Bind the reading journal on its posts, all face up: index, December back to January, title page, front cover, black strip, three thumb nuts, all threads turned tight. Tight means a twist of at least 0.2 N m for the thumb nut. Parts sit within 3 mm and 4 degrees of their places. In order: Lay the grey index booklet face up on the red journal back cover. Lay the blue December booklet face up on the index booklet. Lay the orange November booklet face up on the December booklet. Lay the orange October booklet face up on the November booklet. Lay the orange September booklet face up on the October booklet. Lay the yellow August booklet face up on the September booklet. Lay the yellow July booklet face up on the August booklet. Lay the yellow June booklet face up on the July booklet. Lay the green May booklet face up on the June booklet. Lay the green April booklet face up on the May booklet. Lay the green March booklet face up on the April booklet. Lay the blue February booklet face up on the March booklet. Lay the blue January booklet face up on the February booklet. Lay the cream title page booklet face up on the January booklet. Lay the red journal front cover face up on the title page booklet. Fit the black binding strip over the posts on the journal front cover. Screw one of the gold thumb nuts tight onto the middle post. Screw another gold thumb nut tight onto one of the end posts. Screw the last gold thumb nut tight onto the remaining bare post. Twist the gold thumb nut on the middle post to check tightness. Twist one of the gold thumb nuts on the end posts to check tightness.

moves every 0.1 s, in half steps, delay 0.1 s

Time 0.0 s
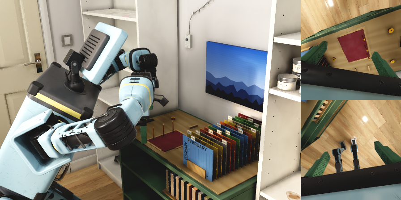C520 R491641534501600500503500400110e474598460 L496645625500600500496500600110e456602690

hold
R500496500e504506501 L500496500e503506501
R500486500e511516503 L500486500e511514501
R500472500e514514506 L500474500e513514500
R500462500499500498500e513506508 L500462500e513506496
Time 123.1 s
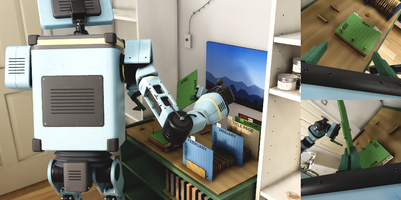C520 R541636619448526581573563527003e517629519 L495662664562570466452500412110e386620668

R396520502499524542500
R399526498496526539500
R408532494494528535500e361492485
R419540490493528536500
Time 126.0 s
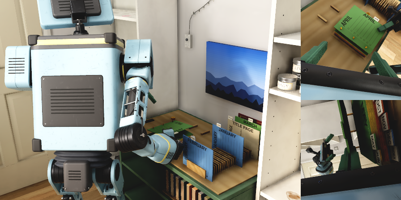C520 R513682622484510598506599491003e480635518 L495662664562570466452500412110e386620668

R500524500495500497500e496510508
R500524500497500497500
R500514500497500497510
R500506500497500499509
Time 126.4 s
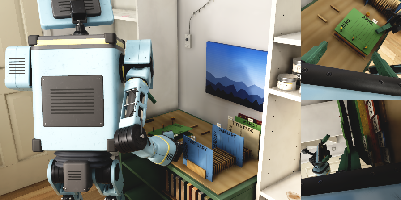C520 R513686623484513598508599488013e479637519 L495662664562570466452500412110e386620668

hold
hold
R497500499500498500500
R477502488498488501500
R457502478497474503500
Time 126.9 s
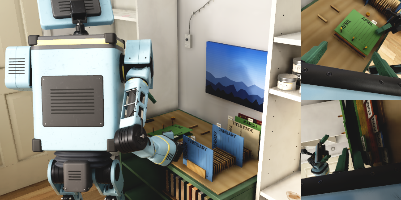C520 R512686622482513597508599488012e480636519 L495662664562570466452500412110e386620668

R446500469497466505500
R444496461499466503500
R446474444503472497500e504458473
R451448432509476489500e482442468
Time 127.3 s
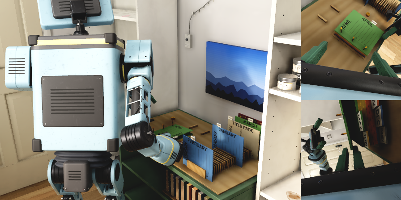C520 R499684612458514590510599489012e486629514 L495662664562570466452500412110e386620668

R469426430513478481500e485430465
R493412431516476476500e495424466
R516402436518476471500e492432473
R534400443518478465500e474460489
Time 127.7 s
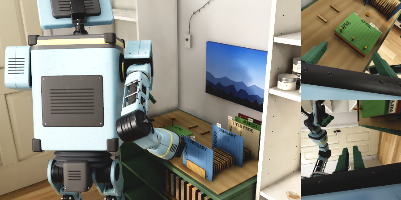C520 R496669599447513584526597501012e483614507 L495662664562570466452500412110e386620668

R552406452518478463500e468500504
R566416458518480463500e487526511
R584432473520482464500e532534509
R603446486520484462500e575526504
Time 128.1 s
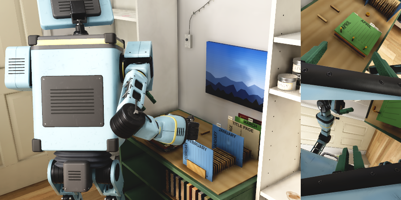C520 R511648588438520576552583521012e482616507 L495662664563570466452500412110e386620668

R617464499515486462500e600518504
R621476510511488461500e608514510
R621490516504488461500e611514519
R624500520501488462500
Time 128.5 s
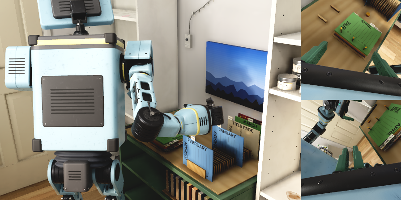C520 R536643589438532571571562533012e504618509 L495662664562570466452500412110e386620668

R627506523498488461500
R626510527496488459500
R625514530491490459500e604486545
R626516527487490458500e597482549
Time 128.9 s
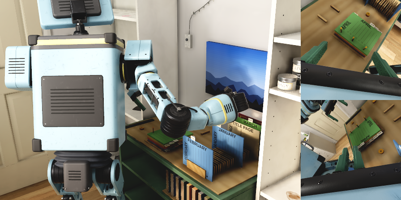C520 R559644593442549565581544539012e528616518 L495662664562570466452500412110e386620668

R628518527482490457500
R626520527483490459500
R625524525482488462500
R627528523480486464500
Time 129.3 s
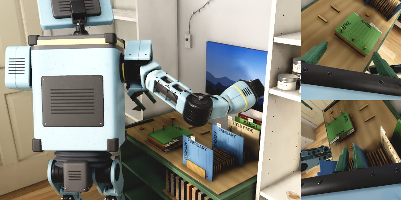C520 R586648599455572553588523542012e548609530 L495662664562570466452500412110e386620668

R626532521480484464500
R621534518484482463500
R603530514489484466500
R578524509493486473500
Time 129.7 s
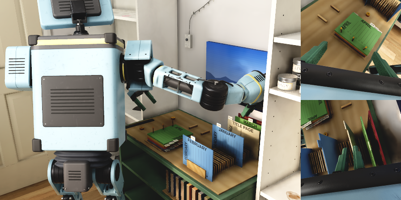C520 R612655603469587538585507552012e562603547 L495662664562570466452500412110e386620668

R545514503497492484500
R517506501
R504502499499500496500
R502500499499500498500
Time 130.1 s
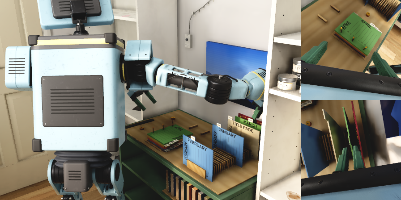C520 R619657604476590535583500556012e564602550 L495662664562570466452500412110e386620668

R500504500
R501518502
R500536500
R500556500
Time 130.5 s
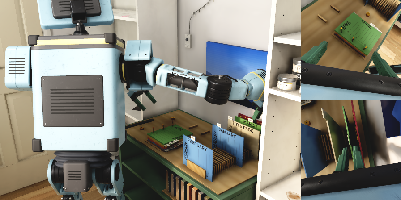C520 R620661604476591535583500556012e564603551 L495662664562570466452500412110e386620668

R502566499
R502554499
R500536500
R500518500
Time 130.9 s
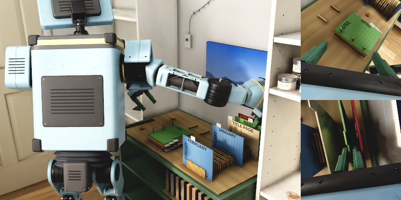C520 R620673604476591535583500556012e564607553 L495662664562570466452500412110e386620668

hold
hold
R500500500500500500488
hold
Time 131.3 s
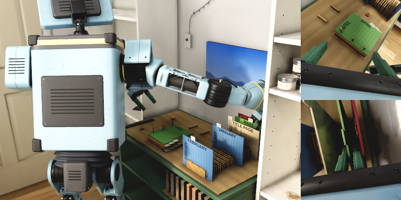C520 R620673604476591535583500556012e564607554 L495662664562570466452500412110e386620668

hold
hold
R497498505
R479498532
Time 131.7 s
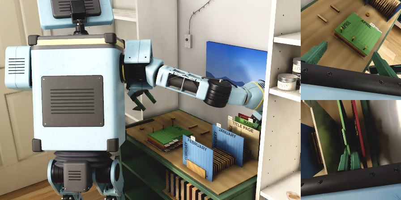C520 R619673604476591535583500556003e564607553 L495662664562570466452500412110e386620668

R463498556
R472498543
R488498516
hold
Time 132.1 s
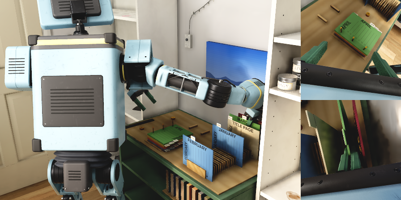C520 R614673612476591535583500556003e563607552 L495662664562570466452500412110e386620668

hold
hold
hold
R502500499500500500510
R502500499500500500509
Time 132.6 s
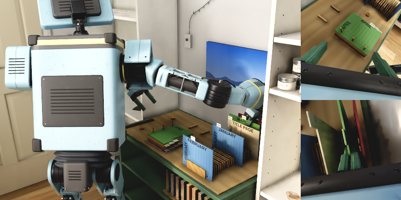C520 R614673612476591535583500556006e563607552 L495662664562570466452500412110e386620668

R500500500
hold
R510500484
R528502457
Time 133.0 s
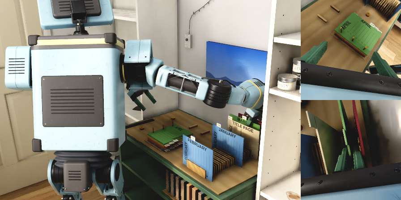C520 R615673611476591535583500556012e563607552 L495662664562570466452500412110e386620668

R533502452
R521502472
R507500489500500500488
hold
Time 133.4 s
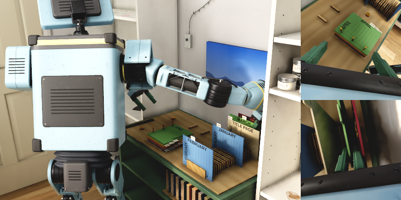C520 R620673604476590535583500556004e564607554 L495662664562570466452500412110e386620668

hold
hold
R499484503
R497458505
R489426518505500503500
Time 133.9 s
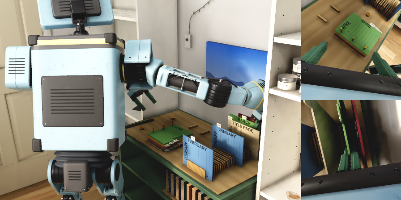C520 R619669604476591535583501556003e564605552 L495662664562570466452500412110e386620668

R477398534513500507500
R468386552521504512500
R458388566530512522500
R453406576534516529500
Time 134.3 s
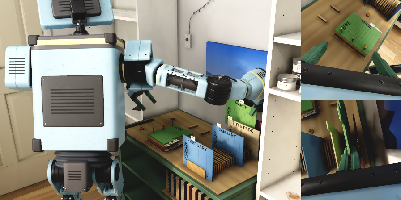C520 R614649612471585545584500554003e563603549 L495662664562570466452500412110e386620668

R448426581534518535500
R448450580531518538500
R446468576525520540500e490538503
R433482561520522542500e477550488
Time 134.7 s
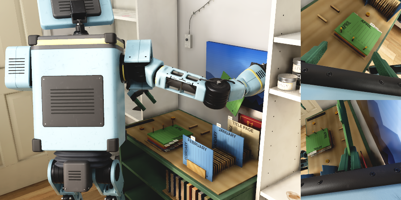C520 R603634629460562567590511543003e561609549 L495662664562570466452500412110e386620668

R413492538516522543500e459554463
R396502516513522546500e442552443
R384504505509522548500e431546434
R377506497504522547500e421540431
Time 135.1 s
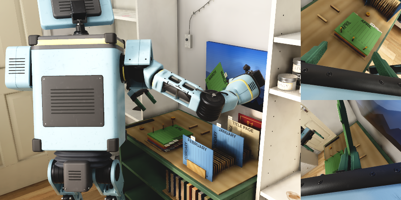C520 R583633637455540580588537530003e550620538 L495662664562570466452500412110e386619668

R372512488500522546500e410534428
R371514478497522545500e399524425
R371516472495522544500e391514428
R374520466494522542500
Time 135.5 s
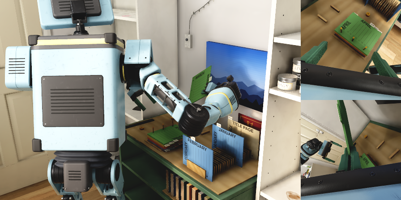C520 R556635634459526587574565515003e529625522 L495662664562570466452500412110e386620668

R377524463495524537500
R380530460495524537500
R384538459495526537500e351480459
R391550461496526539500e343482474
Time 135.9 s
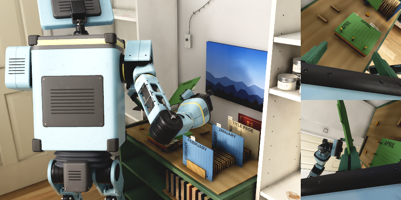C520 R527642625471519594550586498003e499622510 L495662664562570466452500412110e386620668

R400566462496528541500e339484494
R427586469496526541500e372498513
R464610480498520540500e440522521
R494614487501510535500e502538518
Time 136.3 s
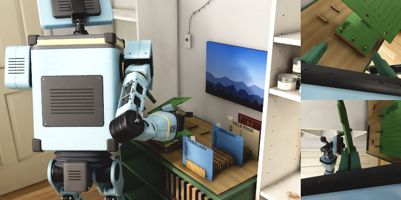C520 R511660619484513598520597490003e473622511 L495662664562570466452500412110e386619668

R507600489503504529500e519544519
R508566493501502516500e514534517
R504528499e506514506
R500506500500500500500
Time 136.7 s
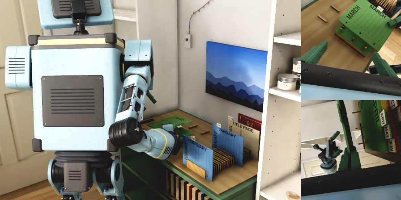C520 R512675617485509598506599491003e476629515 L495662664562570466452500412110e386619668

R499500498
hold
R502502508
R503506522500498500500
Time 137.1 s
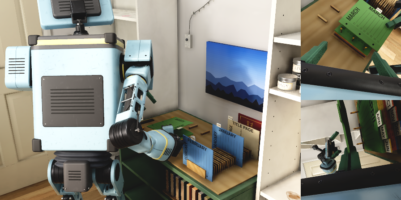C520 R512675618485509598506599491003e476629515 L495662664562570466452500412110e386620668

R502508527
R502510520
R501512510
R501514502
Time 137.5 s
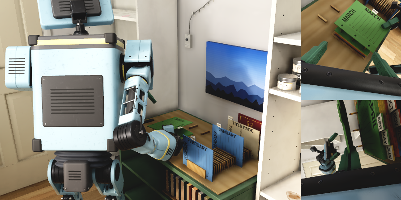C520 R513677622484510598506599491003e479633516 L495662664562570466452500412110e386620668

R500518500
R500522500
R500518500
hold
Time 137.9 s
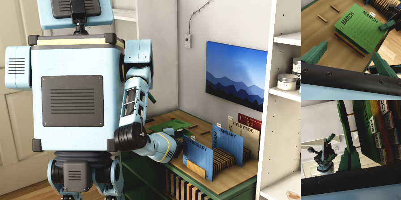C520 R513681622484509598506599491003e479635518 L495662664562570466452500412110e386620668

R500502500
hold
hold
R500510500497500499500
R500518500495500497500
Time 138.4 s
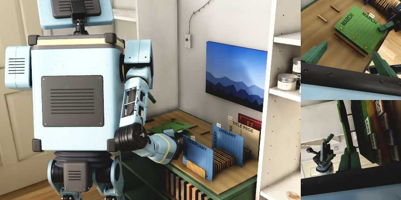C520 R513682622484510598506599491003e480635518 L495662664562570466452500412110e386620668

R500518500495500497500
R500512500497500497510
R500506500499500498509
hold
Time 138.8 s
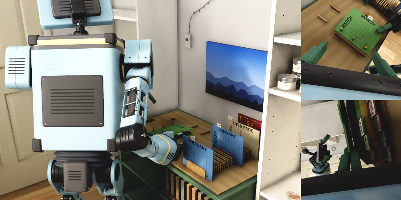C520 R513685622484513598508599488013e480636518 L495662664562570466452500412110e386620668

hold
R497500497498498501500
R477500488498486501500e508492493
R457500478499474503500e519486488
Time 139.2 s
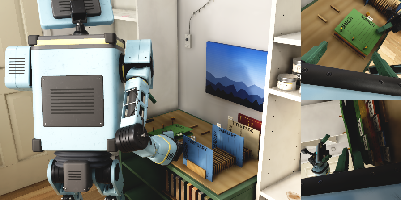C520 R512685622482514597508599488012e481635518 L495662664562570466452500412110e386620668

R448500468497468505500e533480483
R443498459495464504500e536474480
R441488439495466497500
R442476418497470490500
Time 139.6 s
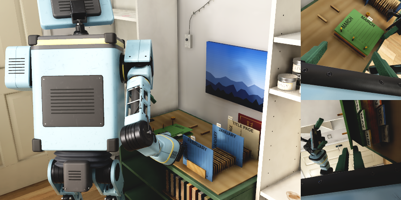C520 R499684612457516589510599487012e487628513 L495662664562570466452500412110e386620668

R458462402498468482500
R482450397498462475500e515410462
R510442400499460471500e504422472
R532440410500462468500e479456488
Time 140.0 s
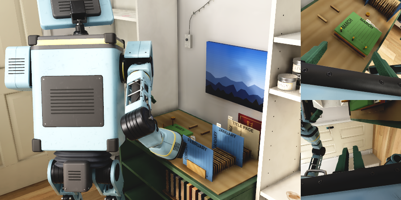C520 R495674590439527574531595491012e488610505 L495662664562570466452500412110e386619668

R550440419502464466500e465484496
R562438424503466463500e471504503
R570442430502468461500e487516506
R577448438502470461500e511508501
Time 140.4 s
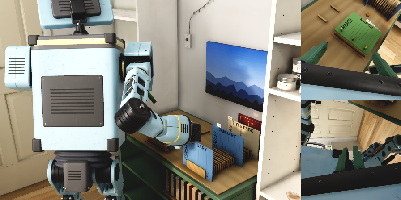C520 R507661572432545558557582503012e482609505 L495662664562570466452500412110e386620668

R582454447502474460500e530490495
R582462455504476459500e539478492
R584468461505476456500e538480494
R582476468508476458500
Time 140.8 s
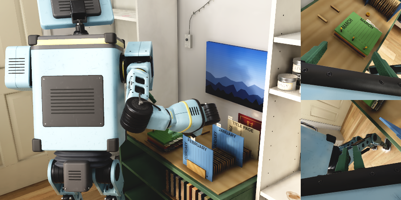C520 R525652562439564547577561518012e490605504 L495662664562570466452500412110e386620668

R580484475508476458500
R579490477507476456500
R573500479507478456500
R567510479508478458500
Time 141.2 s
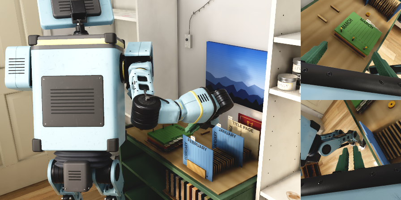C520 R542650556455579541588532536012e496604504 L495662664562570466452500412110e386620668

R561520472506476458500
R552526467502474460500e497522505
R540526468499476465500e491522505
R528524474498482473500
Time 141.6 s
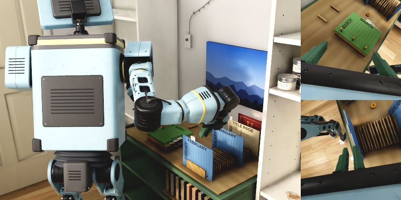C520 R553654551471588537586507551012e496608505 L495662664562570466452500412110e386620668

R512514486498490486500
R505506494
hold
hold
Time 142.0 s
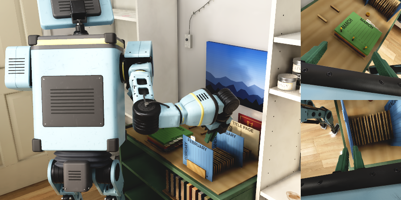C520 R555657548476591535583500556012e495609505 L495662664562570466452500412110e386620668

R498518501
R500540500
R500560500
R500568500
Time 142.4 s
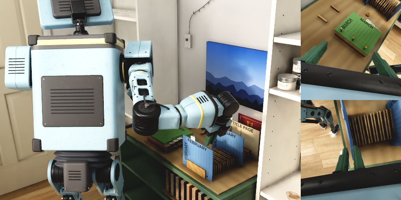C520 R555663548476591535583500556012e495612506 L495662664562570466452500412110e386620668

R500556500
R500536500500500500488
R500516500
hold
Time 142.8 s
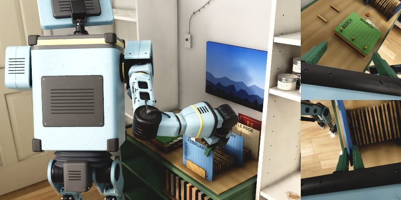C520 R555673548476591535583501556004e495616507 L495662664562570466452500412110e386620668

hold
hold
Re501492497
Re501476491
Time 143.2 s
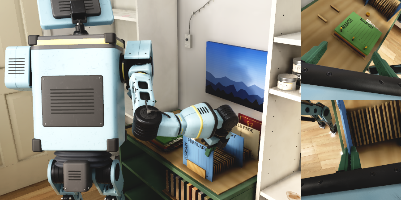C520 R555673548476591535583501556003e495615507 L495662664562570466452500412110e386620668

Re505466488
R501490502
R497464505e492502501
R489426518505500503500e488506502
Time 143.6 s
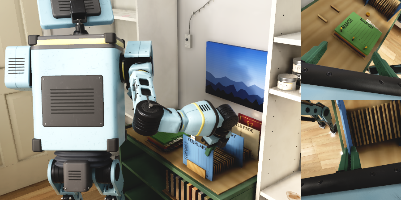C520 R555670548476591534583501556003e495611506 L495662664562570466452500412110e386620668

R477396534513502508500e494486495
R470390551519506519500
R466402565523512533500
R468420579523516541500
